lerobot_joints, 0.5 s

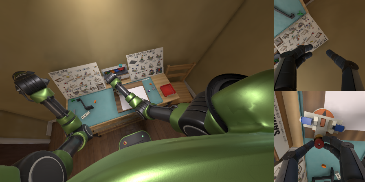R joints -27 25 75 -14 -62 -158, 630 31 115, -1 0 -100, -99 -13 1, 20, tips 0 -21 145, 12 16 146, -12 17 146. L joints 18 20 123 -24 -68 -142, 634 445 422, 63 21 -75, 40 74 54, 36, tips 0 27 145, 12 -26 146, -12 -26 146. Torso joints 762. Base. Camera 98 -20 891, 47 -17 -87, -33 -94 0
{"right_j1.pos": -26.9, "right_j2.pos": 25.0, "right_j3.pos": 74.6, "right_j4.pos": -14.0, "right_j5.pos": -62.3, "right_j6.pos": -158.0, "right_grip.pos": 16, "right_thumb_x.pos": 0.0, "right_thumb_y.pos": -20.7, "right_thumb_z.pos": 144.6, "right_index_x.pos": 11.5, "right_index_y.pos": 16.3, "right_index_z.pos": 145.6, "right_middle_x.pos": -11.5, "right_middle_y.pos": 16.7, "right_middle_z.pos": 145.6, "left_j1.pos": 17.9, "left_j2.pos": 19.8, "left_j3.pos": 122.7, "left_j4.pos": -24.0, "left_j5.pos": -68.3, "left_j6.pos": -142.0, "left_grip.pos": 29, "left_thumb_x.pos": 0.0, "left_thumb_y.pos": 27.2, "left_thumb_z.pos": 145.4, "left_index_x.pos": 11.5, "left_index_y.pos": -25.9, "left_index_z.pos": 146.3, "left_middle_x.pos": -11.5, "left_middle_y.pos": -26.3, "left_middle_z.pos": 146.5, "t1.pos": 761.9, "forward.pos": 0.0, "left.pos": 0.0, "turn_left.pos": 0.0}

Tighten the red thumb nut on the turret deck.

{"right_j1.pos": -31.2, "right_j2.pos": 37.7, "right_j3.pos": 53.4, "right_j4.pos": -39.8, "right_j5.pos": -93.7, "right_j6.pos": -87.0, "right_grip.pos": 1, "right_thumb_x.pos": 0.0, "right_thumb_y.pos": -9.8, "right_thumb_z.pos": 141.4, "right_index_x.pos": 11.5, "right_index_y.pos": 8.2, "right_index_z.pos": 143.3, "right_middle_x.pos": -11.5, "right_middle_y.pos": 8.1, "right_middle_z.pos": 143.3, "left_j1.pos": 17.9, "left_j2.pos": 19.7, "left_j3.pos": 122.7, "left_j4.pos": -24.0, "left_j5.pos": -68.3, "left_j6.pos": -142.0, "left_grip.pos": 29, "left_thumb_x.pos": 0.0, "left_thumb_y.pos": 26.4, "left_thumb_z.pos": 145.3, "left_index_x.pos": 11.5, "left_index_y.pos": -26.3, "left_index_z.pos": 146.2, "left_middle_x.pos": -11.5, "left_middle_y.pos": -26.4, "left_middle_z.pos": 146.4, "t1.pos": 761.9, "forward.pos": 0.0, "left.pos": -0.1, "turn_left.pos": 0.0}
